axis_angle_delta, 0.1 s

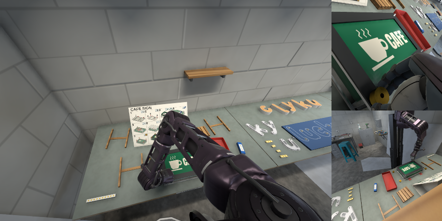R 323 -147 900, 0 0 -100, 3 -100 0, 20, tips 13 21 104, 20 55 106, 5 53 106, -8 34 50, -18 33 45. Base. Head -28 42. Camera 125 -42 1607, 66 -34 -67, -47 -89 0

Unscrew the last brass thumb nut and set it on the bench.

position: 0.0 0.2 0.0; rotation: 0.00 0.00 -1.00 13.5; gripper: 2.6; thumb: 0.1 -0.5 0.0; index: 0.0 0.3 0.0; middle: 0.0 0.3 0.0; ring: 0.0 0.0 0.1; little: 0.0 0.0 0.1
base: 0.0 0.0 0.0
